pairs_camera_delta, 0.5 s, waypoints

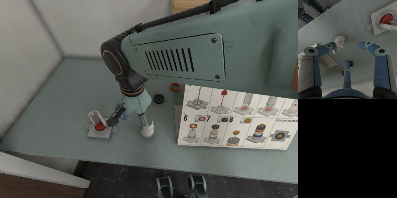R -41 61 462, 0 59 81, -48 -71 52, 65, tips 0 -40 147, 35 20 146, -35 20 146. Base. Camera 1365, 0 -60 -80

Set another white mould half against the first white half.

position x=+36 y=+20 z=-9 rotation rx=-0.3 ry=+11.6 rz=+16.0 grip=+1 thumb thumb_x=+0 thumb_y=-1 thumb_z=+0 index index_x=+0 index_y=+0 index_z=+0 middle middle_x=+0 middle_y=+0 middle_z=+0
